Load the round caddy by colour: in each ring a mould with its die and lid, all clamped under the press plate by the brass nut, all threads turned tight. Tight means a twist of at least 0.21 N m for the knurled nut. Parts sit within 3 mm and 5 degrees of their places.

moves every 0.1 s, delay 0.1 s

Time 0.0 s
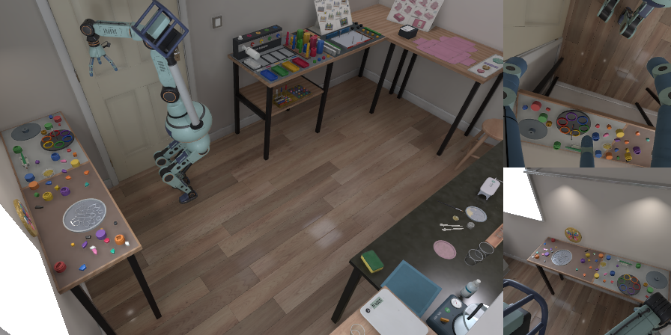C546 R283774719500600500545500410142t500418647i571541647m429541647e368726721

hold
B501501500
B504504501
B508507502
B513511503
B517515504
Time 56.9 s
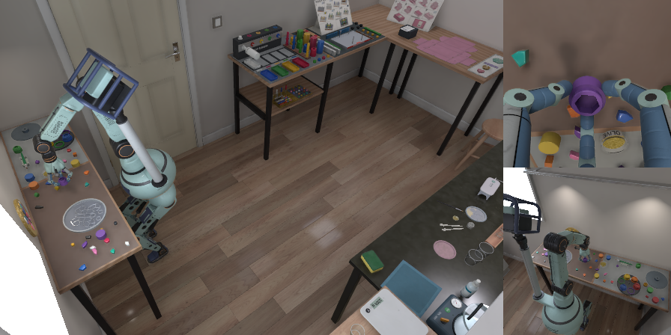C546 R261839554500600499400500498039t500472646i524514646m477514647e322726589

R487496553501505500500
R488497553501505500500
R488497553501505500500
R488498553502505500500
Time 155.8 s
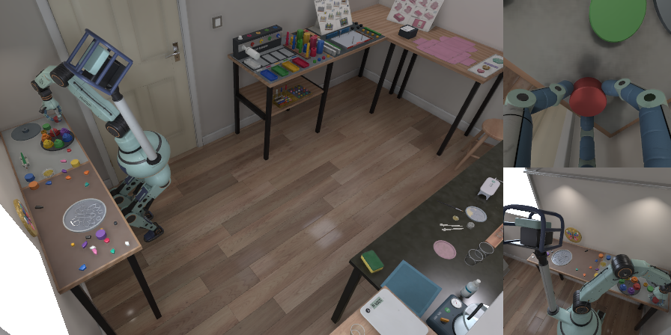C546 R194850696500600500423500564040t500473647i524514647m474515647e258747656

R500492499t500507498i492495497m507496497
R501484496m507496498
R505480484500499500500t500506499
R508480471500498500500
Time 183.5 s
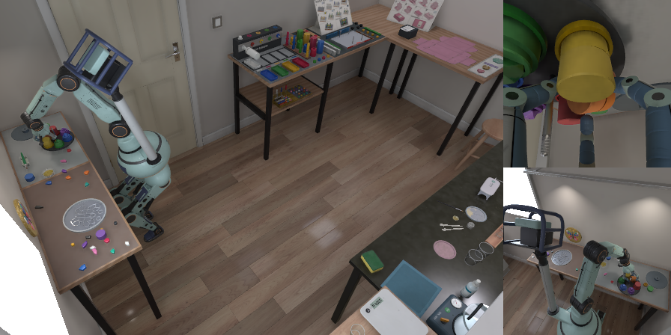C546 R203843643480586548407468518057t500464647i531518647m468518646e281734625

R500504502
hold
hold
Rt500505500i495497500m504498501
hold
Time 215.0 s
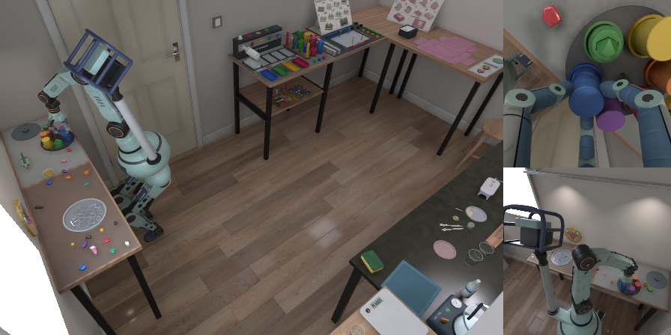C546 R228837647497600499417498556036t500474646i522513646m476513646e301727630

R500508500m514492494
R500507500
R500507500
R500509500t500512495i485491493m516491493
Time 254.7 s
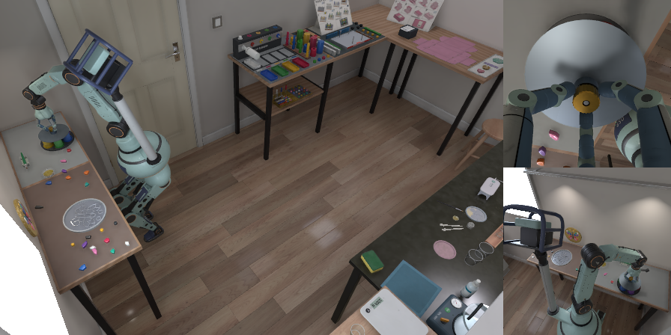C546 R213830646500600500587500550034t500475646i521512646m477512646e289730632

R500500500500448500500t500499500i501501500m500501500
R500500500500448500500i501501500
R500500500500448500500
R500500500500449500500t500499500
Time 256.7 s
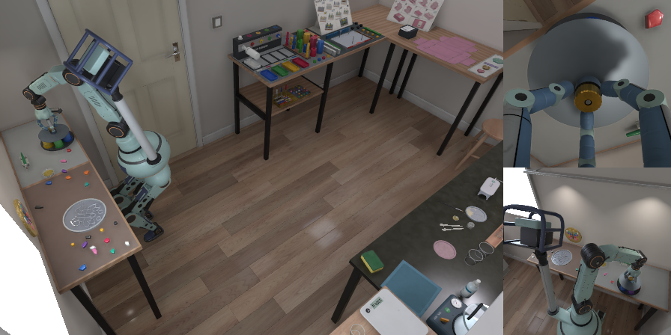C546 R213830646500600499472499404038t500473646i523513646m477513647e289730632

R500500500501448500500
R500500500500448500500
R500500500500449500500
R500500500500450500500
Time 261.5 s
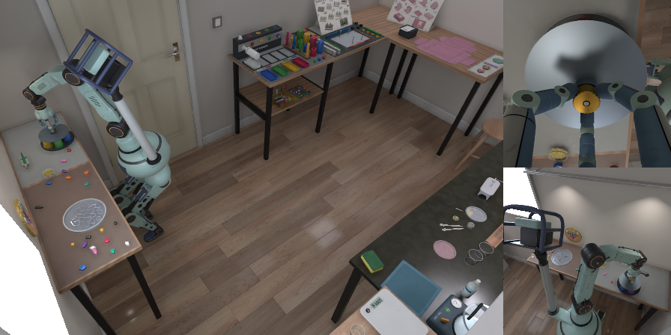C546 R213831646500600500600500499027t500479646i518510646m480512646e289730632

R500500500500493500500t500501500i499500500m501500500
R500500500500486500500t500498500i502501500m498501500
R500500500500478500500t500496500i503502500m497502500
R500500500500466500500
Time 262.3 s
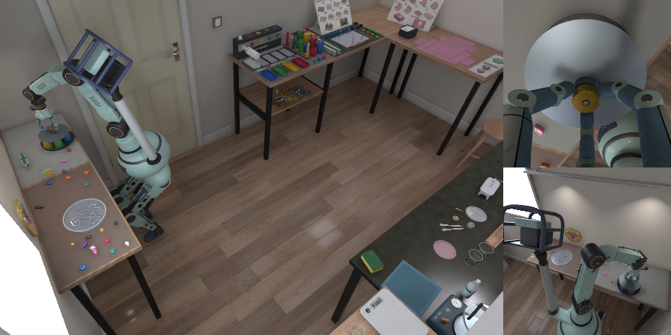C546 R213831646500600500575500567035t500474647i521512646m477513647e289730632

R500500500500448500500
R500500500500448500500
R500500500500448500500
R500500500500448500500
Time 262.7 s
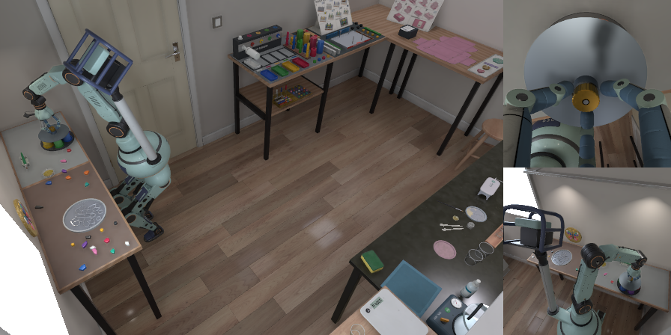C546 R213831646500600500507500600037t500473647i523513646m477513647e289730632

R500500500500448500500
R500500500500449500500
R500500500500448500500
R500500500500448500500
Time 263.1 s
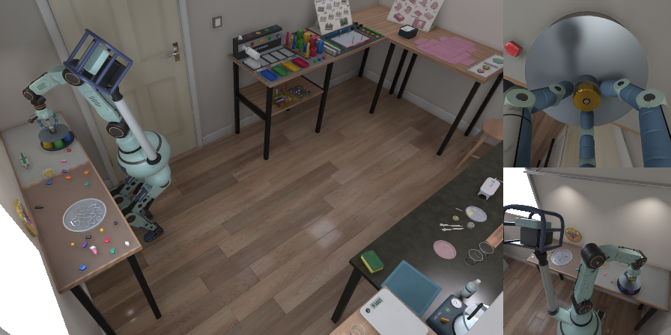C546 R213831646500600500435500576037t500473647i523513646m477513647e289730632

R500500500500448500500
R500500500500448500500
R500500500500449500500
R500500500500449500500
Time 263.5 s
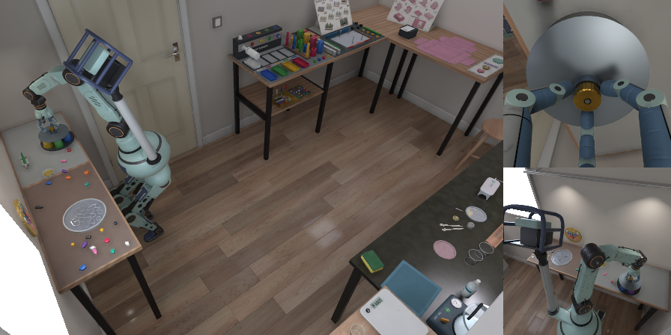C546 R213831646500600500400500508037t500473647i523513646m477513647e289730632

R500500500500448500500
R500500500500448500500
R500500500501448500500
R500500500501449500500
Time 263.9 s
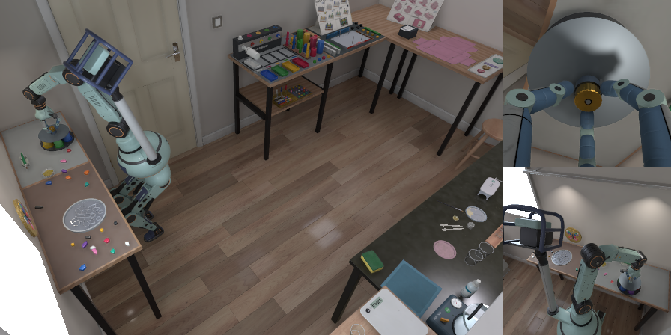C546 R213831646500600499424499435037t500473647i523513646m477513647e289730632

R500500500500449500500
R500500500500448500500
R500500500500448500500
R500500500500449500500
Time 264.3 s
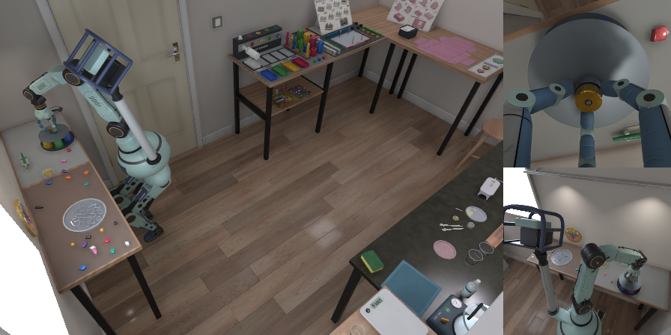C546 R213831646500600500491500400037t500473647i523513646m477513647e289730632

R500501500500448500500
R500501500500448500500
R500500500501450500500
R500499500501458500500
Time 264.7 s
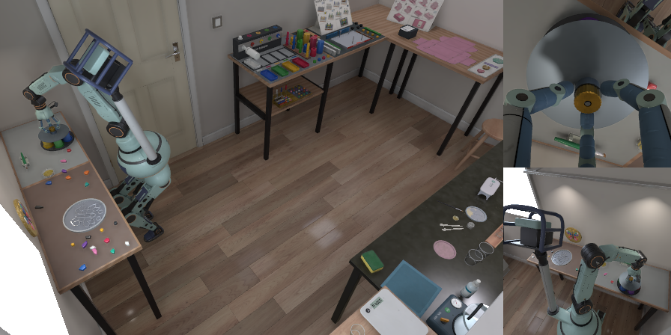C546 R213831646500600499563499422037t500473647i523513646m477513647e289730632

R500500499500469500500
R500500500500483500500
hold
R500500500
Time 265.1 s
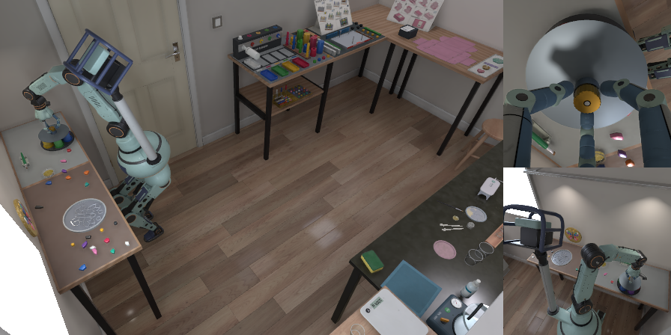C546 R213831646500600500592500460037t500473647i523513646m477513647e289730632

hold
Rt500505500i496498500m505497500
R500500500499503500500
R500500500499507500500t500505500i496498500m505497500
R500500500500514500500i496498500m501500499
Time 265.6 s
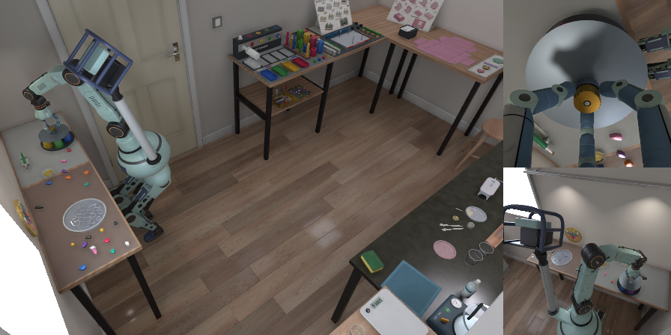C546 R213831646500600500591500459031t500477647i521512646m479512647e289730632

R500500500501522500500t500500499i498499500
R500500500500534500500t500505498i494497498m507494497
R500500500500545500500t500509496i490495495m513490494
R500500500500551500500t500510496i487494493m514489493
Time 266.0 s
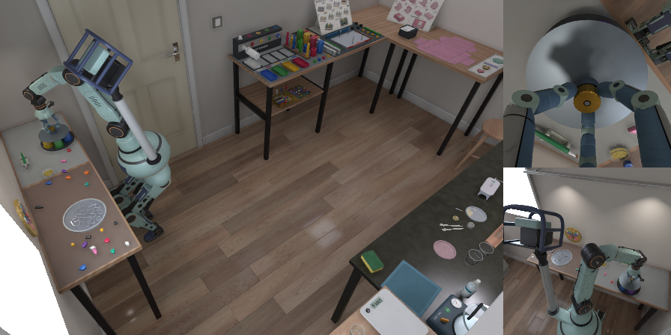C546 R213831646500600500573500431029t500478646i520510647m480513647e289730632

R500500500500552500500t500510496i485494493m515489492
R500500501500553500500t500511495i484494492m516488491
R500500501500552500500t500512495i483494492m517488491
R500500500500552500500
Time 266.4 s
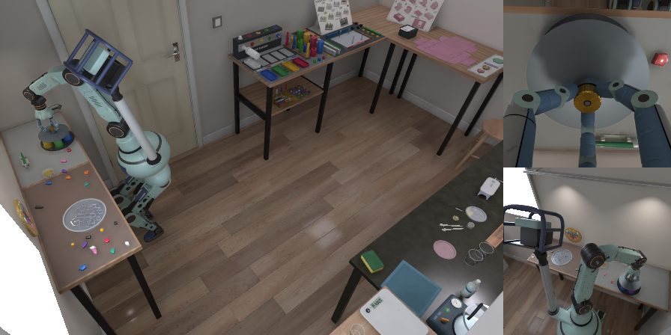C546 R213831646500600500504500400027t500480646i519510646m481512646e289730632

R499500500500552500500
R499500500500551500500
R499500501500552500500
R499500501500552500500
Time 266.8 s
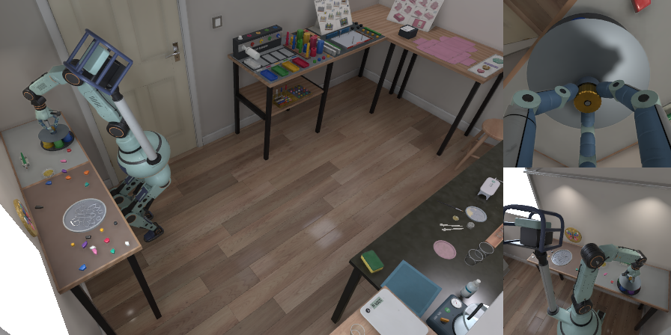C546 R213831646500600500433500426026t500480646i519509646m482512646e289730632

R499500501500552500500
R500500501500551500500i481495491
R500500501500552500500
R499500501500552501500
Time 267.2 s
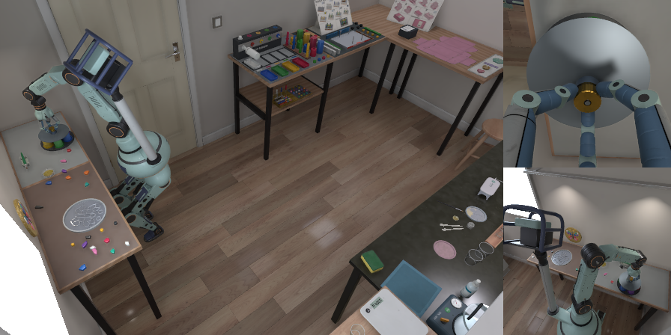C546 R213831646500600500400501494026t500480646i519509646m482512646e289730632

R499500501500552501500
R500500501500552500500
R500500501500552500500
R500500501500552500500
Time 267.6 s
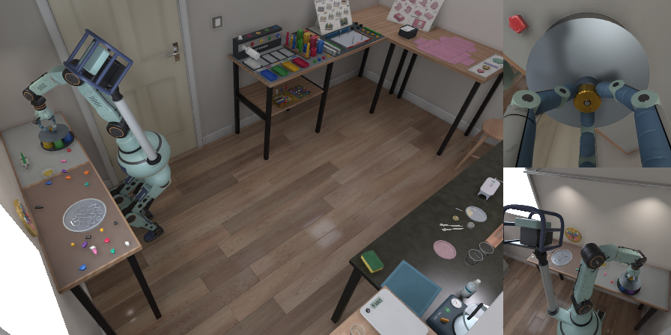C546 R213831646500600500425500566026t500479646i519509646m482511646e289730632

R500500501500552500500
R500500502500552500500
R500500501500552501500i481496491m516488491
R500500501500552501500
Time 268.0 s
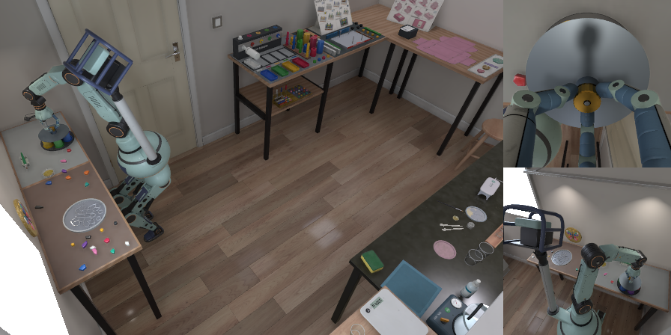C546 R213831646501600500493500600026t500479646i519509646m481511646e289730632

R500500501500552500500
R500500501500552500500
R501500501500552500500
R501500501500551500500
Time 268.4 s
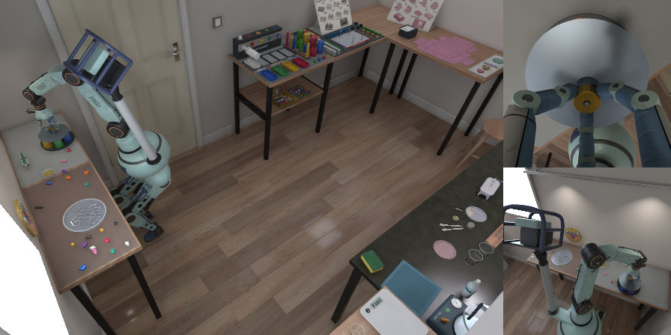C546 R213831646500600500565500576026t500479646i518510646m480511646e289730632

R500500501500550500500
R500500500500542500500
R500500500500531499500t500510496i485497493m515491493
R500500500500517499500t500508497i487498495m513493495
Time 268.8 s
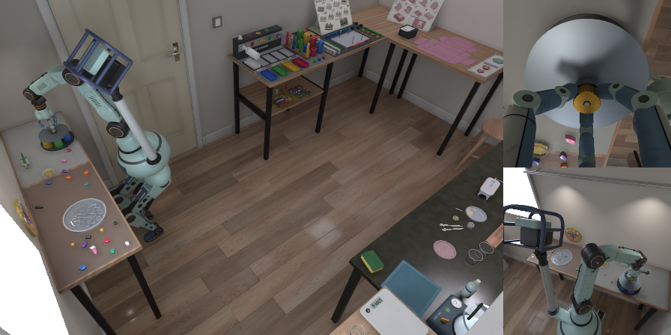C546 R213831646500600499599500514026t500479646i518510646m480510647e289730632

hold
Rm514492494
hold
R501500500t500506498i490498496m511494496
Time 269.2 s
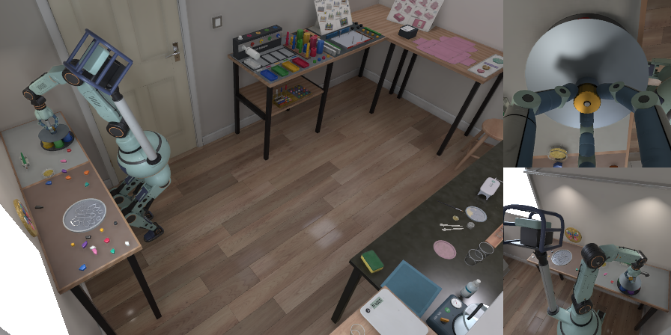C546 R213831646500600499600500499027t500479646i518511646m480511647e289730632

R501500500501497500500t500502500i497499499m504498499
R500500500501493500500t500499500i501501500m499501500
R500500500500486500500t500497500i503502500m497502500
R500500500500478500500t500496500i504502500m497502500
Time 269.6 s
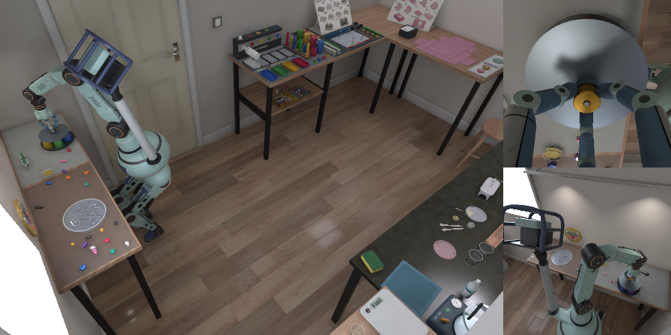C546 R213831646500600500600500507030t500478647i519512646m478511647e289730632

R500500500500466500500
R500500500500455500500
R500500500500449500500m500501499
R500500500500449500500t500499500i501500500
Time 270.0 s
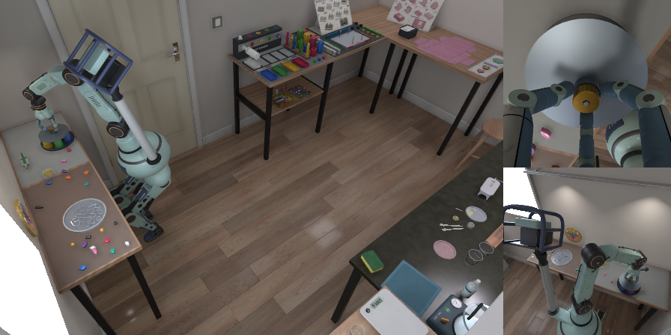C546 R213831646500600500581500559037t500474647i522513646m476513647e289730632

R500500500500448500500
R500500500500448500500i501500500
R500500500500448500500
R500500500500449500500
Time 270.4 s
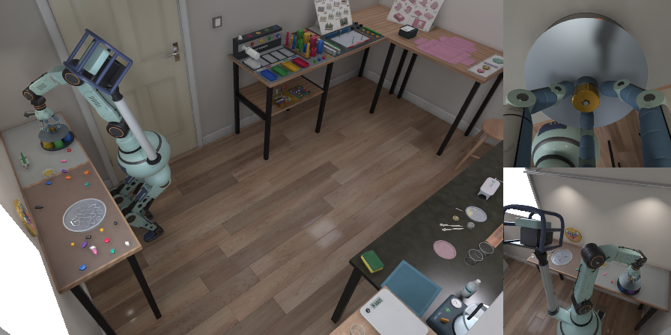C546 R213831646500600500515500599038t500474647i523513646m476514646e289730632

R500500500500449500500
R500500500500449500500
R500500500500448500500
R500500500500448499500
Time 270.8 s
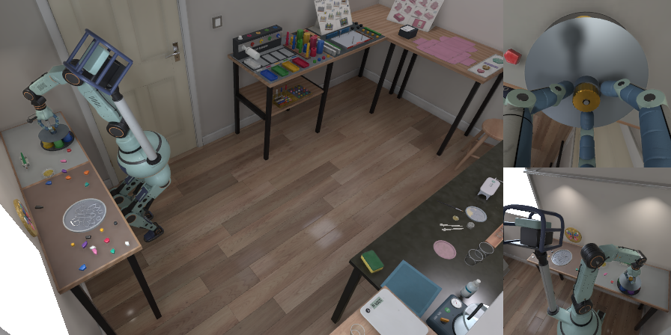C546 R213831646500600500442500581038t500474647i523513646m476514646e289730632

R500500500500449499500
R500500500500448500500
R500500500500449500500
R500500500500449500500
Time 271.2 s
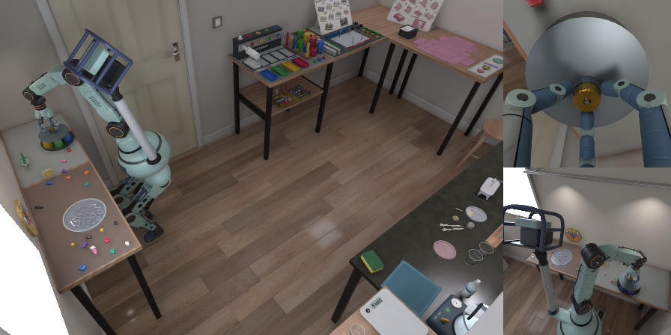C546 R213831646500600500402500517038t500474647i523513646m476514646e289730632

R500500500500448500500
R500500500500448500500
R500500500500448500500
R500500500500448500500
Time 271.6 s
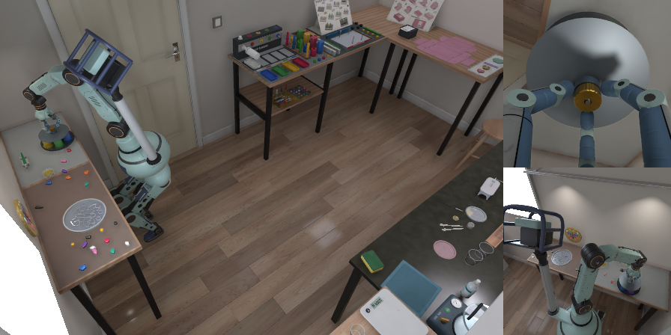C546 R213831646500600500417500444038t500474647i523513646m476514646e289730632

R500500500500448500500
R500500500500448500500
R500500500501449500500
R500500500501448500500
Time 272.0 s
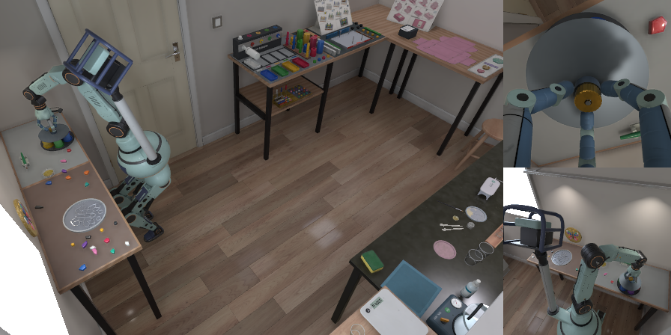C546 R213831646500600499480499402038t500474647i523513646m476514646e289730632

R500500500500448500500
R500500500500448500500
R500500500500448500500
R500500500500449500500
